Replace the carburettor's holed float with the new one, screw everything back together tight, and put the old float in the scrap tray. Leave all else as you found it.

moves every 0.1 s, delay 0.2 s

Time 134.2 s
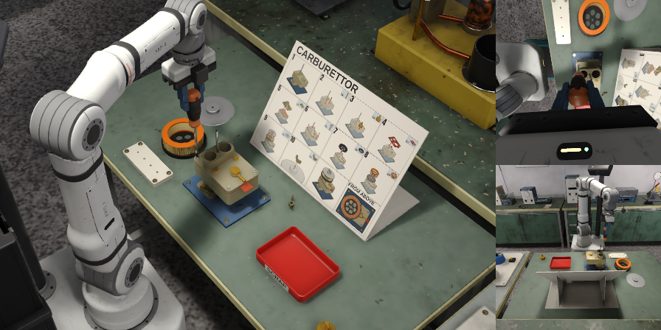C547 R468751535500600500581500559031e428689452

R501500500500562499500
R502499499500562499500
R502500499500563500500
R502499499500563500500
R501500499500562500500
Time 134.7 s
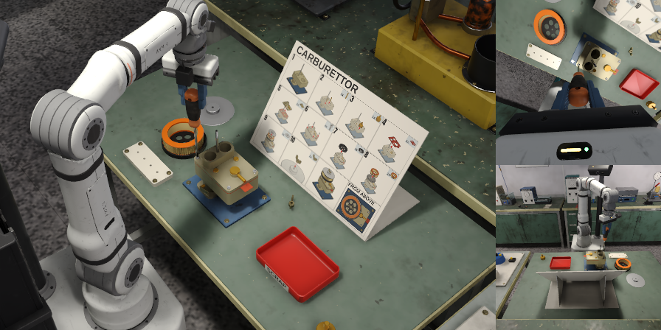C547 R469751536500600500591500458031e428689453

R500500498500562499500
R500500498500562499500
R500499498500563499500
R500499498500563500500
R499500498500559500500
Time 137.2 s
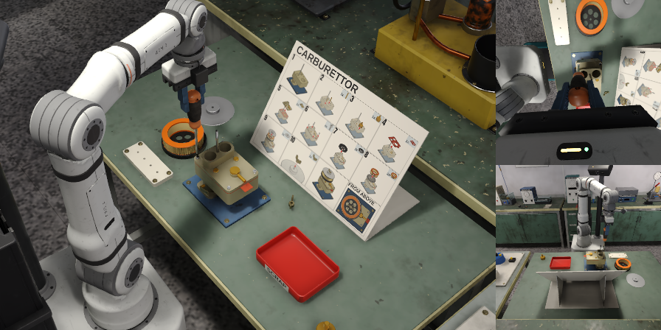C547 R469752535500600500569500572031e428689452

R500502498500436501500
R500502498500436501500
R501502498500437501500
R501502498500441501500
R501502499500460501500
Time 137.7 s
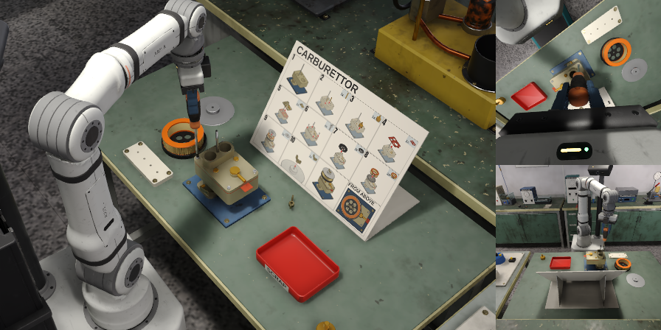C547 R468752535500600500469500595031e427689451

hold
hold
hold
R499499500
R499496500500503500500
R499496501500523500500
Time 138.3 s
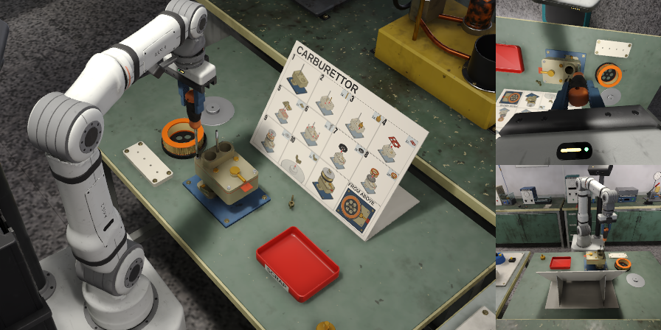C547 R469752534500600500423500564031e427689451

R499497501500546500500
R500499502499559500500
R500500502499562500500
R500500502500562499500
R500500501500562499500
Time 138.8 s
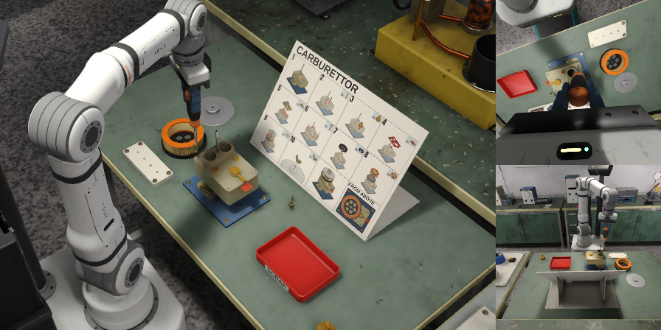C547 R468751534500600500465500594031e427689451

R500499501500562499500
R501500502500563500500
R501500502500563500500
R502499501500562500500
R502499500499562499500
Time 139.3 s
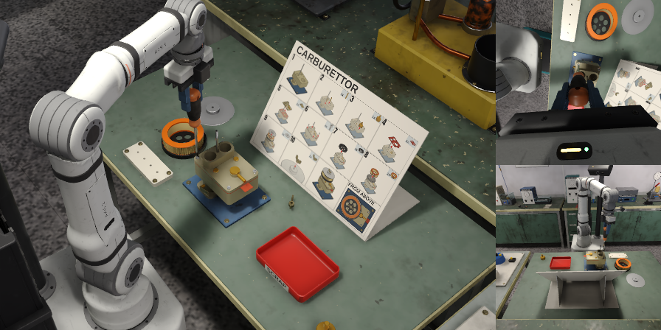C547 R468751535500600500566500575031e428689452

R502500500499562499500
R501500500500562500500
R502499499500562500500
R502499499500563500500
R501500499500563499500
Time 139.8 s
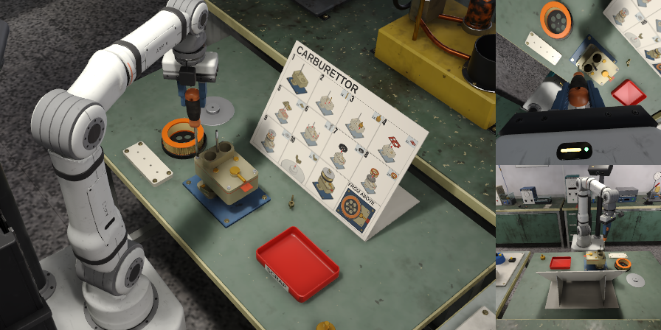C547 R469751536500600500598500478031e428689453

R500500499500562499500
R500499498500562499500
R501499498500562500500
R500500498500563500500
R500500498500563500500
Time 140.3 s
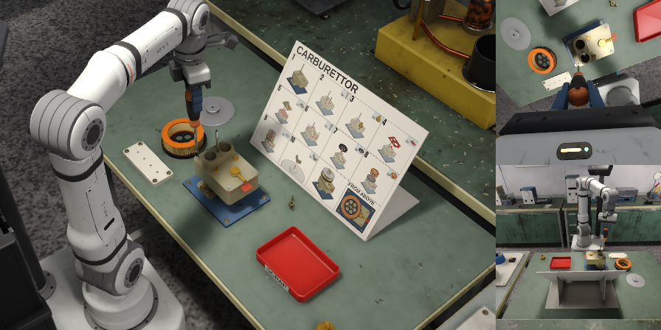C547 R470751535500600500527500404031e428689452

R499500498500558499500
R500503499500538499500
R500506500500512500500
R500505501500479501500
R500502501500454501500
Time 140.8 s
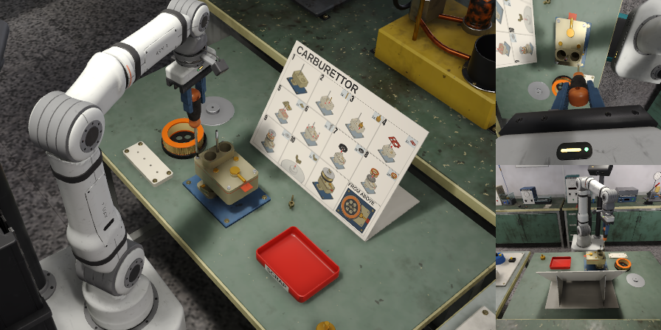C547 R470751534500600500436500423031e427689451

R500502502500440500500
R500502502500437501500
R500502502500437501500
R500502502500437501500
R499502502500437500500
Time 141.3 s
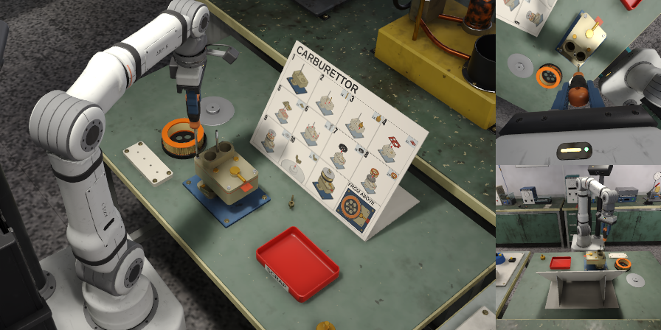C547 R470752535500600500501500400031e428689452

R498502502500436500500
R498502501500436501500
R498502501500436501500
R498502500500437501500
R498502500500437501500
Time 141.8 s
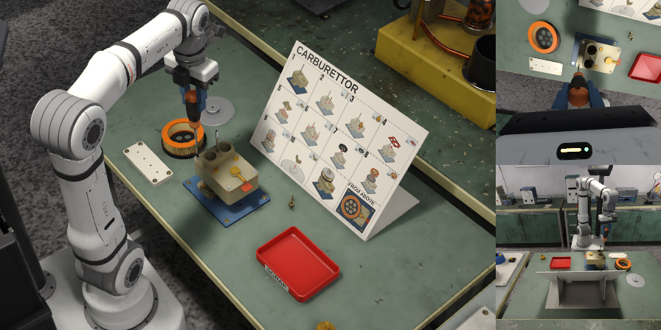C547 R469752536500600500588500453031e428689453

R498502499500437501500
R498502499500436501500
R498502499500436501500
R499502499500436501500
R499502498500437501500
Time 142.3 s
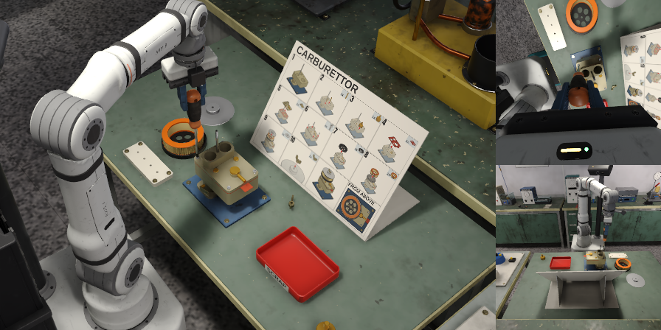C547 R469752535500600500583500555031e428689452

R499502498500437501500
R499502498500437501500
R500502498500436501500
R501502498500436501500
R501502498500440501500
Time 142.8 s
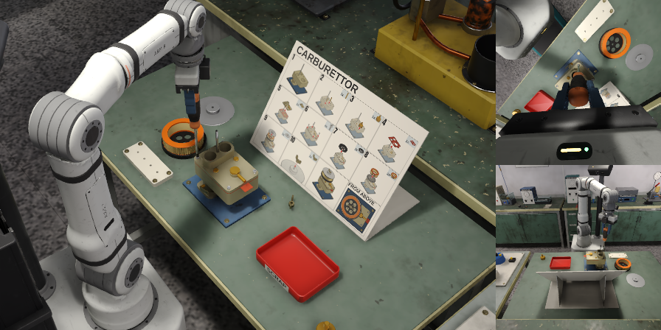C547 R468752535500600500491500600031e427689451

R501502499500461501500
R500502500500483501500
hold
hold
hold
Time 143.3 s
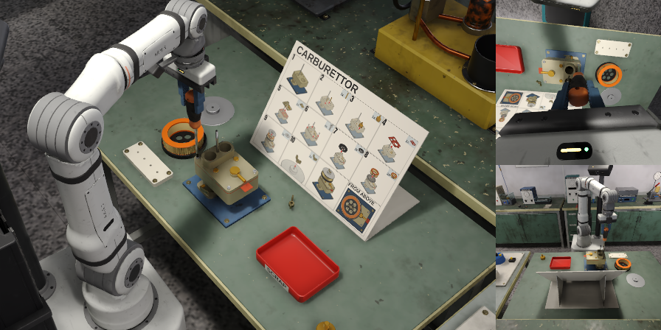C547 R469752534500600500424500564031e427689451

R500499500
R500496500500503500500
R499496501500523500500
R499497501500546500500
R499499502500559500500
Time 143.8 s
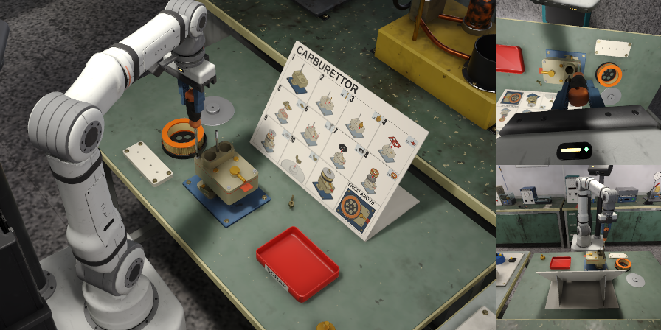C547 R469751534500600500426500567031e427689451

R500500502500562500500
R499500502499562499500
R500500501499563499500
R501499502500562499500
R501499501500562500500
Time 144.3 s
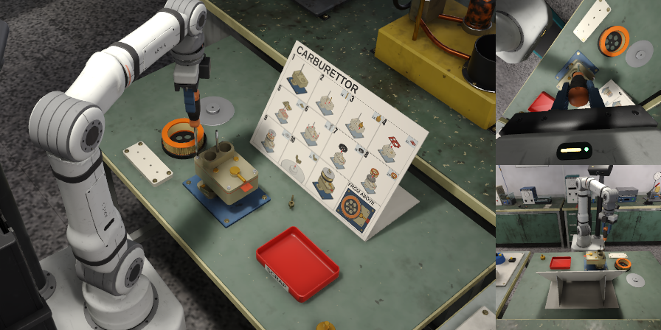C547 R468751535500600500517500598031e427689452

R501500501500562500500
R502500501500563500500
R502499501500563499500
R502499500500562499500
R501500500499562500500
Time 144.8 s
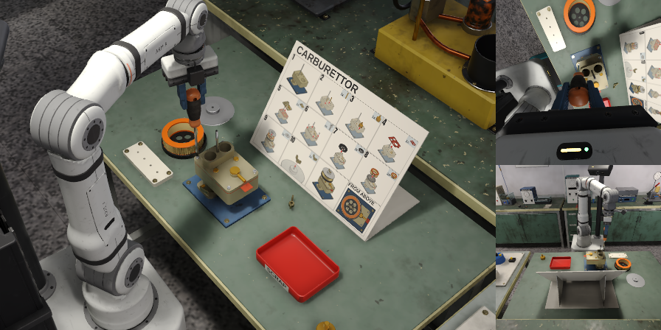C547 R469751536500600500595500531031e428689452

R502500499500562500500
R502500499500563500500
R501499499500563499500
R501499499500562499500
R501499499500562499500
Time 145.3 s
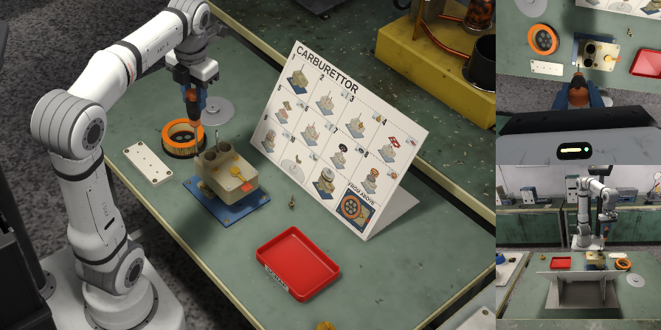C547 R470751535500600500572500431031e428689453

R500500498500562500500
R500500498500563500500
R499500498500562500500
R499500498500558499500
R499503498500538500500
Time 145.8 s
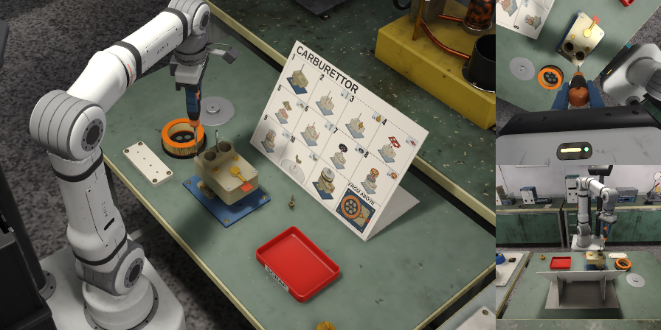C547 R470751535500600500473500404031e428689452

R500506499500513500500
R501505501500480500500
R500502502500454500500
R501502502500440501500
R500502502500437501500
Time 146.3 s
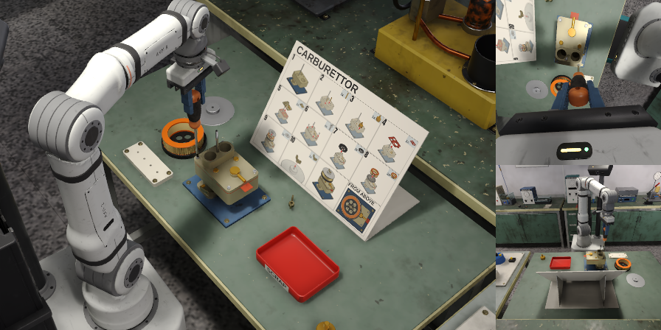C547 R470752534500600500449500414031e427689452

R500502502500436501500
R499502502500436500500
R499502502500436501500
R499502501500437501500
R498502501500437501500
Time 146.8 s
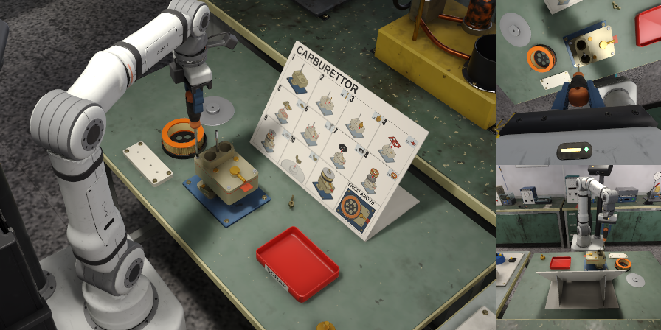C547 R470752535500600500552500414031e428689452

R498502501500437500500
R498502501500436500500
R498502500500436501500
R498502500500436501500
R498502499500437501500
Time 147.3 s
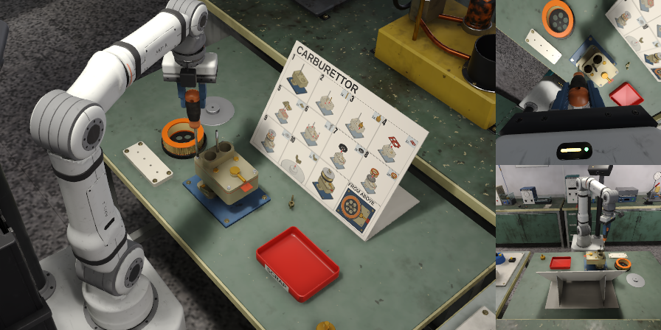C547 R469752536500600500600500505031e428689452

R498502499500437501500
R499502499500436501500
R499502498500436501500
R499502498500436501500
R500502498500437501500
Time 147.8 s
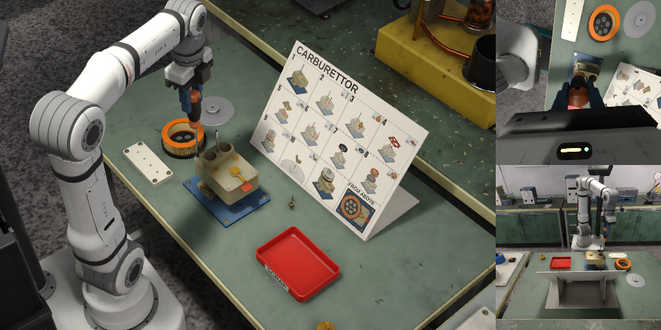C547 R468752535500600500543500591031e428689452

R500502498500437501500
R501502498500437501500
R501502498500440501500
R501502499500460501500
R500502500
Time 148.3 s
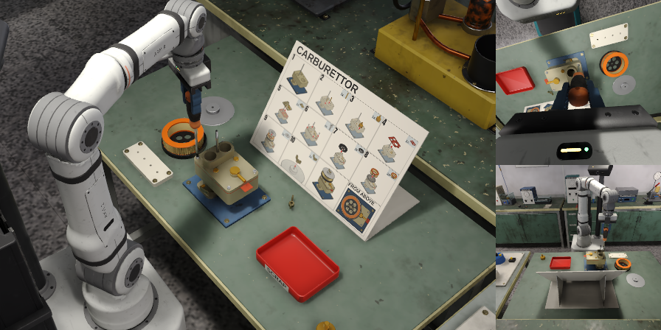C547 R468752534500600500441500581031e427689451

R500502500500496500500
hold
hold
R500499501
R500496501499503500500
R499496501500523500500
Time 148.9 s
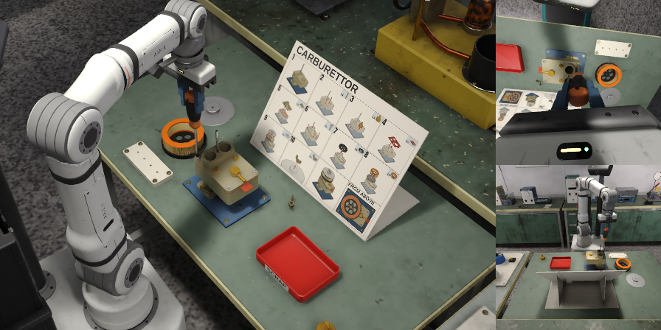C547 R469752534500600501423500564031e427689451

R499497501500546500500
R499499501500560500500
R500500502499562500500
R500500502500562499500
R500500502500562499500
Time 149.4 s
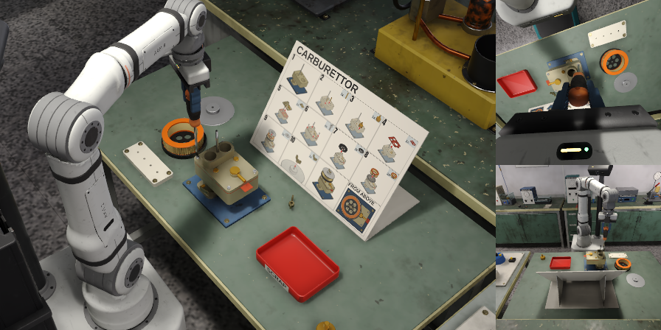C547 R468751534500600500465500594031e427689451

R500499501500563499500
R501500501500563500500
R502500501500562500500
R502500501500562500500
R502499501499562500500
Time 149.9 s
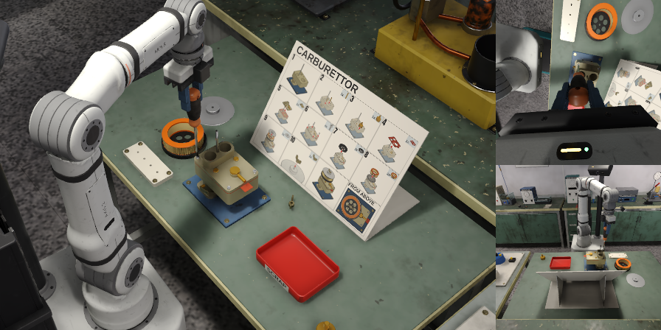C547 R468751535500600500566500575031e428689452

R501499501499562500500
R501499500500562499500
R501500499500563499500
R502500498500563499500
R502500499500563500500
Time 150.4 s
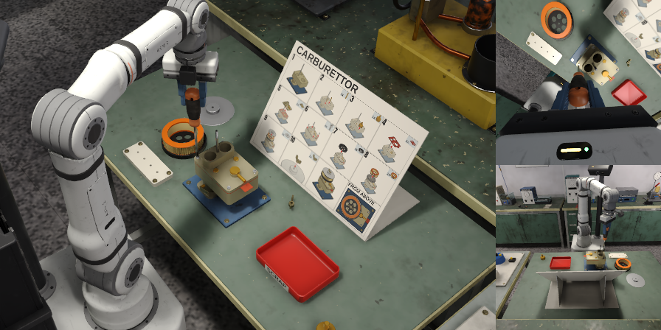C547 R469751536500600500598500478031e428689453

R501499499500562500500
R500499498500562500500
R500499498500562499500
R500500498500562499500
R500500498500562499500
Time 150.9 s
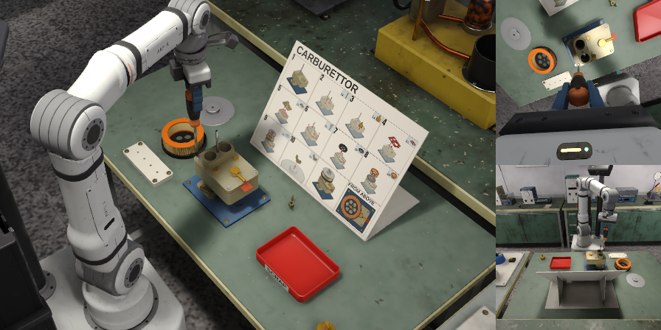C547 R470751535500600500526500404031e428689452

R500500498500559500500
R500503499500539500500
R499506500500512500500
R500505501500479500500
R500502501500454500500
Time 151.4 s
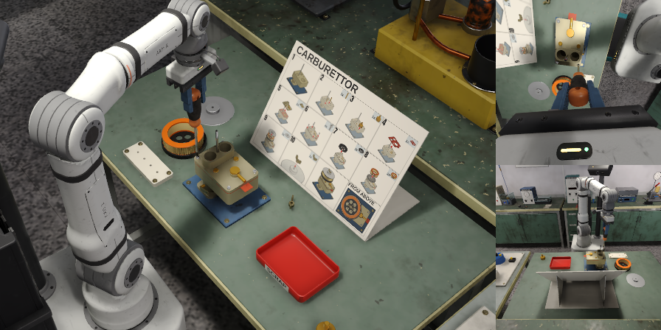C547 R470751534500600500436500423031e427689452

R501502502500440501500
R500502502500437501500
R500502502500437501500
R499502502500437501500
R499502502500436501500
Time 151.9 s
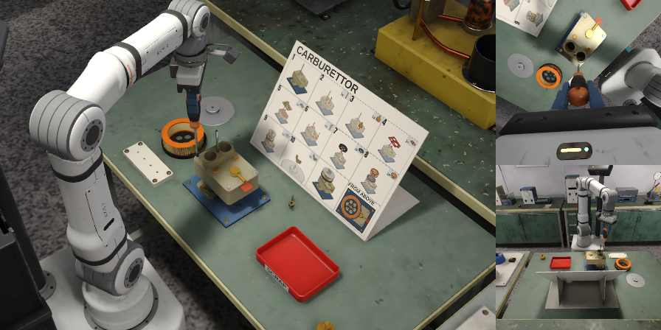C547 R470752535500600500500500400031e428689452

R499502502500436501500
R498502501500436500500
R498502501500437500500
R498502500500437500500
R498502500500437501500
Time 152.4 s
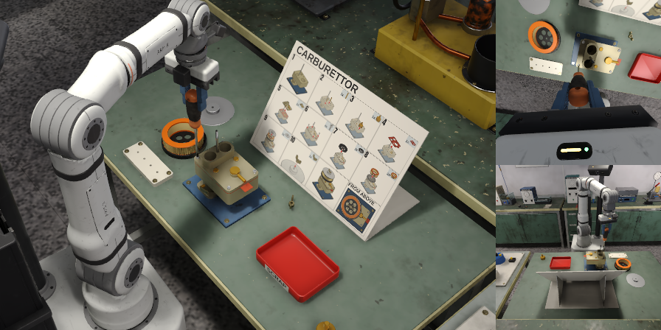C547 R470752536500600500588500453031e428689453

R498502500500436501500
R498502499500436501500
R498502499500436501500
R499502499500437501500
R499502498500437501500
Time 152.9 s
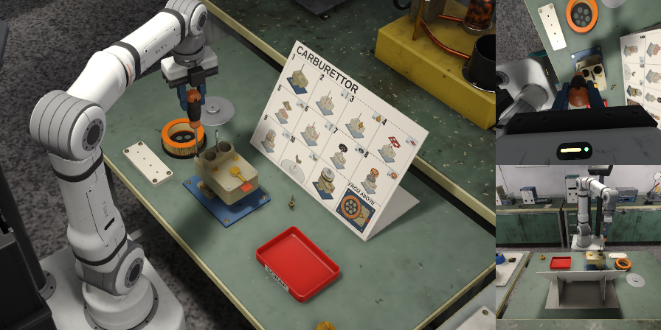C547 R469752535500600500583500556031e428689452

R499502498500437501500
R500502498500436501500
R500502498500436501500
R501502499500436501500
R501502498500441501500
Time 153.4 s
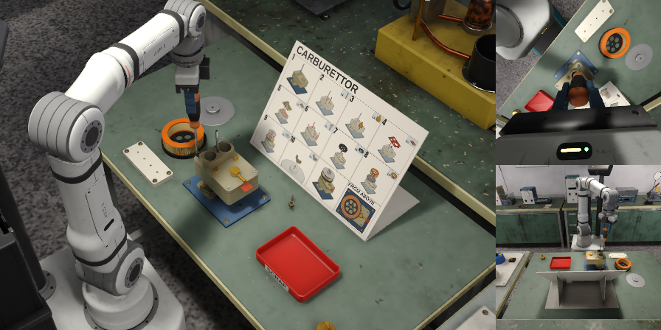C547 R468752535500600500490500600031e427689451

R500502499500461501500
R500502500500483500500
hold
hold
hold
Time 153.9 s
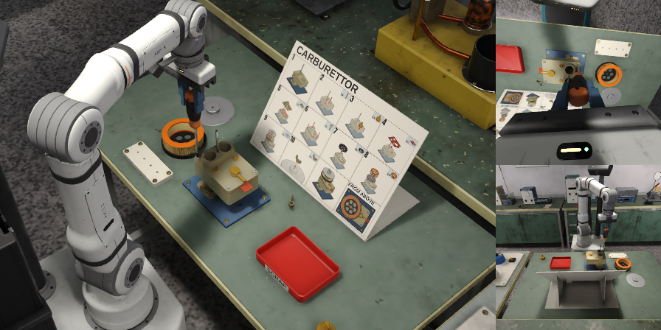C547 R469752534500600500424500564031e427689451

R500499500
R500496500500503501500
R500496501500523500500
R499497501500546500500
R499499502500559500500
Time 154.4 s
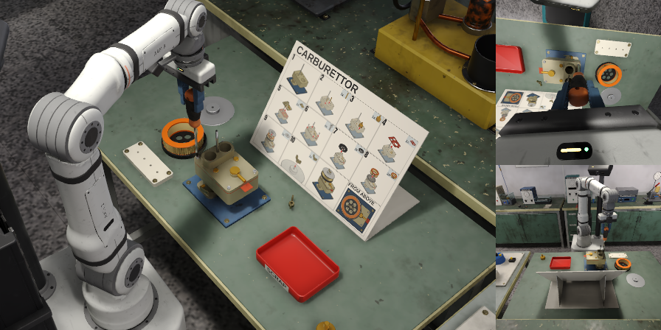C547 R469751534500600500426500567031e427689451

R499500502500562500500
R500500502499562499500
R500500502499562499500
R501499501500562499500
R501499501500563500500
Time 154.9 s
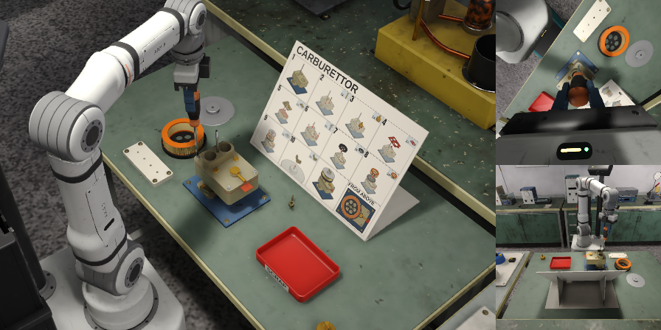C547 R468751535500600500517500598031e427689452

R501499501500563500500
R502500501500562500500
R502500501500562499500
R502500500500562499500
R502500500500563500500
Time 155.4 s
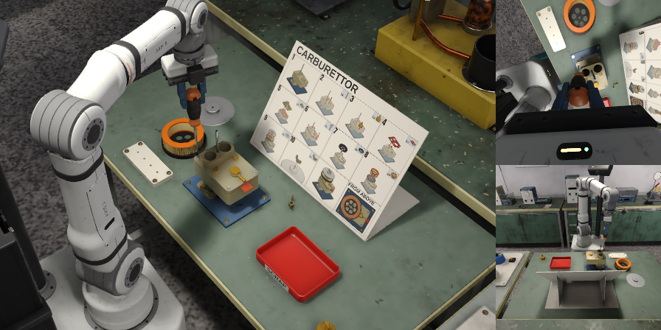C547 R469750536500600500595500531031e428689452

R502499499500563500500
R501499499500562500500
R501500499499562499500
R501500498500562500500
R501500498500562500500
